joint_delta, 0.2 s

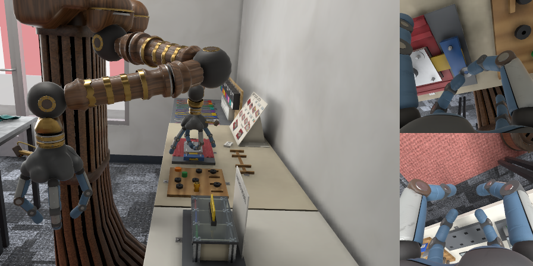R joints 37 87 103 122 100 81 0, 48 -721 199, 0 0 -100, 94 34 0, 60, tips 0 -40 179, 40 0 179, 0 40 179, -40 0 179. L joints 46 77 -122 136 -122 78 36, 399 122 83, 0 -1 -100, 50 -87 1, 15, tips 0 17 163, 122 0 175, 0 -17 163, -121 0 175. Torso joints 463. Base. Camera 349 -1459 644, 5 96 -29, 100 -3 5

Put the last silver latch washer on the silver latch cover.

R500500500500500500501499t500500500i500500501m500500501r500500501 L566530467534487479475485t500496497i500500499m500506496r500500500 B500500500
